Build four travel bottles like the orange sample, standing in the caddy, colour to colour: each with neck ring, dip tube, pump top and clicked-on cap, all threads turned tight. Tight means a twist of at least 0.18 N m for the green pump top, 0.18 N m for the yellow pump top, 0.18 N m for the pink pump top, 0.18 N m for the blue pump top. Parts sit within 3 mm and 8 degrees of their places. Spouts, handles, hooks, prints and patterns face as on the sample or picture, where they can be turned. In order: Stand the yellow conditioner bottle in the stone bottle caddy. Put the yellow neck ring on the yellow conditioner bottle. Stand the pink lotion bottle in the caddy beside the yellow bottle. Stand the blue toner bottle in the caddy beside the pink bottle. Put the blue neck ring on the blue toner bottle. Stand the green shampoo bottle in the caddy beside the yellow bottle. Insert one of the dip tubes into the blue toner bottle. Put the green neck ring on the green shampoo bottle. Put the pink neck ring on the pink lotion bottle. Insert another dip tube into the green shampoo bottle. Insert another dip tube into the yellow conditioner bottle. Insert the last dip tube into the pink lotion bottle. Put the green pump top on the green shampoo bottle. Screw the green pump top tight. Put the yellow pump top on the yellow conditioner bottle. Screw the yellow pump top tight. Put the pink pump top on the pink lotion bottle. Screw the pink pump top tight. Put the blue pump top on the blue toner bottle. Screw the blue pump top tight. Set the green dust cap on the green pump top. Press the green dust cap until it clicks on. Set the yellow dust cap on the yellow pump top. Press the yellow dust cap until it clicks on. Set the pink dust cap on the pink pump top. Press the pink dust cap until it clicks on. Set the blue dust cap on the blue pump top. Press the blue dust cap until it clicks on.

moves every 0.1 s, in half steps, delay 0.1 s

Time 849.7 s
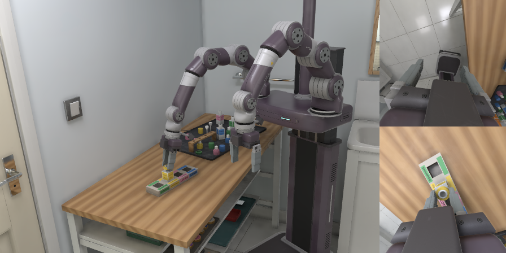C518 R470665597482598488445500583033e517554627 L542635531500600500442500581094e583528558

R503508501504500492510
R503504501501500497509
hold
hold
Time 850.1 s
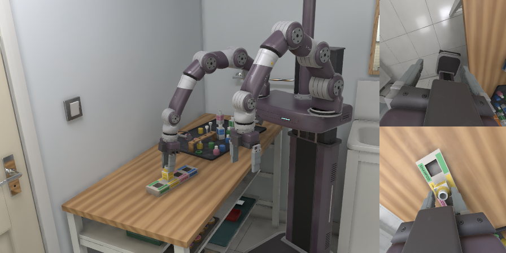C518 R470668597488599492445500583042e516557626 L542635531500600500442500581094e583527558

hold
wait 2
R501482502
R503466503500502500500
R508452516500504500500
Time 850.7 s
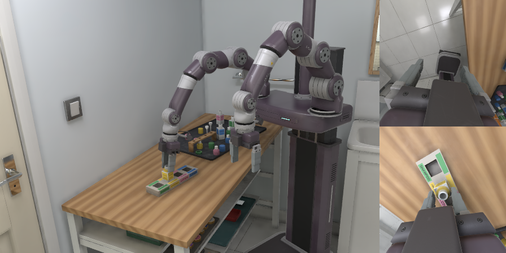C518 R470667597488599492445500583042e516557627 L542635531500600500442500581094e583528558

R516446535500506500500
R526454572500514500500
R536468604501520497512
R543480618503524495500
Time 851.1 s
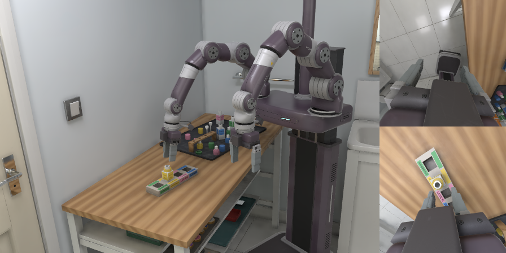C518 R474656607487599493452500588043e520542635 L542635531500600500442500581094e583528558

R544484622503524495500
R545488624504524492500
R547490624504526492500
R547492624504526492500
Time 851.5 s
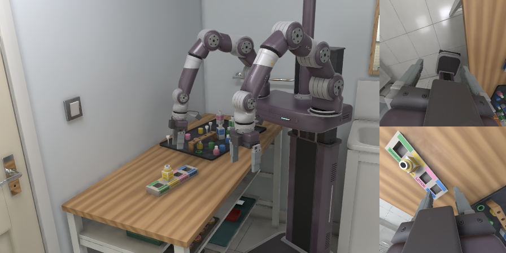C518 R482653629489599495465501594054e522535645 L542635531500600500442500581094e583528558

R547492624504524492500
R547492624504524492500
R547494624504526492500
R547496624504526492500
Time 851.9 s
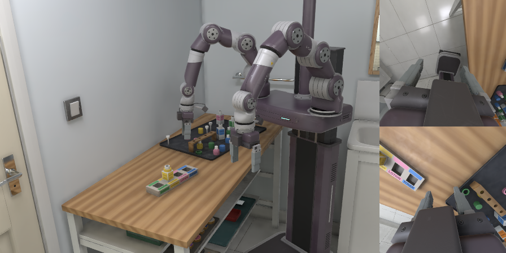C518 R493651658494600498485501599054e525529664 L542635531500600500442500581094e583528558

R549496623504524492500
R549494623502524493500
R547496624502524493500
R547496624503526495500
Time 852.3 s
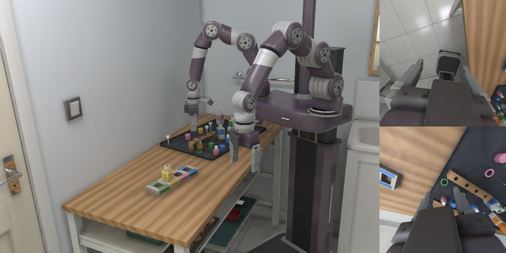C518 R502650683498600499503501600054e529527680 L542635531500600500442500581094e583528558

R547496624501526497500
R547496624502524499500
R545498624504524499500
R546498622504524499500
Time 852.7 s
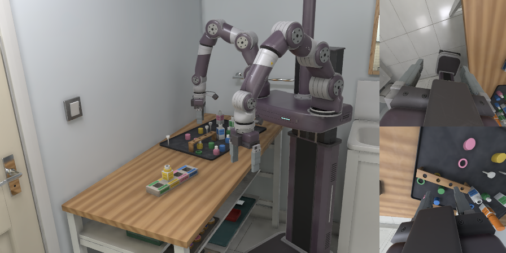C518 R511650709499600499521501598054e536528696 L542635531500600500442500581094e583528558

R546498622504524499500
R547500624502524499500
R547500624502526499500
R549500623502526499500
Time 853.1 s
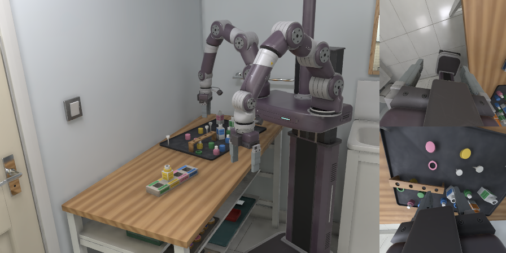C518 R519650731499600499536501593054e541530707 L542635531500600500442500581094e583528557

R548500621504524499500
R546502622504524499500
R546504622502526499500
R546506622502526499500
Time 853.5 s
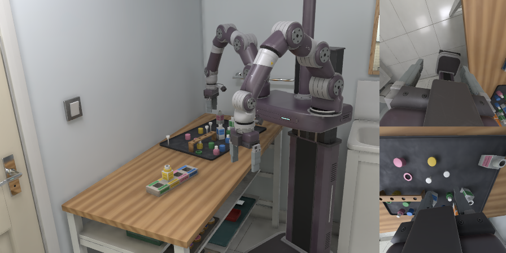C518 R530650760499600499555501584054e550539724 L542635531500600500442500581094e583528557

R546508620502524499500
R542510608502522499500
R537512593502518499500
R531514574502514499500
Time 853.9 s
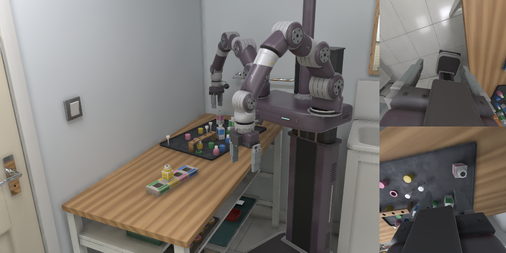C518 R538653783499600499568501573054e556551735 L542635532500600500442500581094e583528557

R523514558502512499500
R514514535504508499500
R508512518
R504506507503502501500
